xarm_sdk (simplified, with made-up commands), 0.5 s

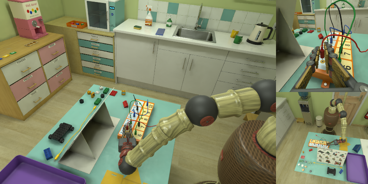R 749 51 99, 39 -89 -21, -91 -40 0, 12. Base. Camera 486 689 887, 25 -76 -60, -93 -36 6
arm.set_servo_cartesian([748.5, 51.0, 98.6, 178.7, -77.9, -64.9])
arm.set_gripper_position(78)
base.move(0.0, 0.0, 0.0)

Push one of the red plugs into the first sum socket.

arm.set_servo_cartesian([751.4, 43.4, 94.9, 178.3, -79.7, -64.0])
arm.set_gripper_position(1)
